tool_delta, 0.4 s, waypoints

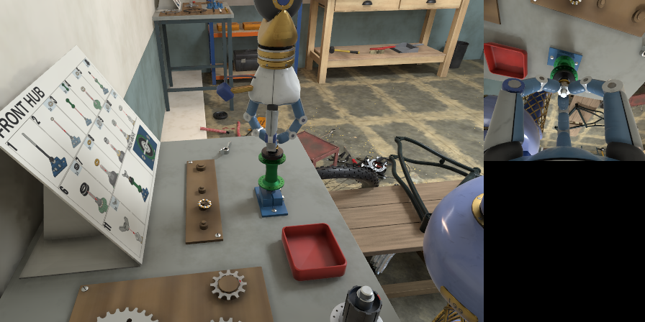R 54 316 567, 1 100 0, 16 0 99, 14, tips 0 -16 132, 11 9 132, -13 5 132. Base. Camera 451, -1 53 85, 100 1 0

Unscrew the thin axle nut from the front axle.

R500499500500500395486t500510494i489488490m515496491 B500500500
